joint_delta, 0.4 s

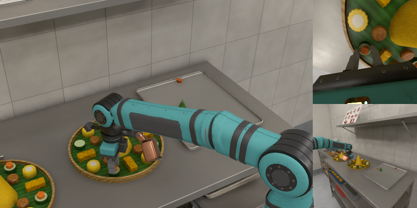R joints -31 0 106 0 74 155, 569 304 40, 0 0 -100, 83 -56 0, 31. Base. Camera -423 566 1023, 75 -31 -58, -37 -93 2

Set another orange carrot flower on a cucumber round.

R500499491500511500506 B500500500
